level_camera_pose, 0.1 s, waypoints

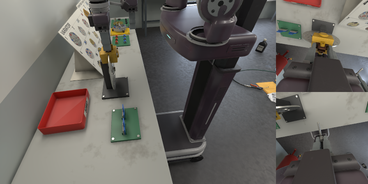R -37 242 743, 0 100 0, -10 0 100, 12. L -134 251 556, 1 100 0, -10 0 99, 39. Base. Camera 1303, -3 68 73, 100 4 0
R491560436500600500490500600012 L466563389501600500490500599039 B500500500

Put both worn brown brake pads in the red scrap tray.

R491561436500600500490500600000 L467563389501600500490500600000 B501500500
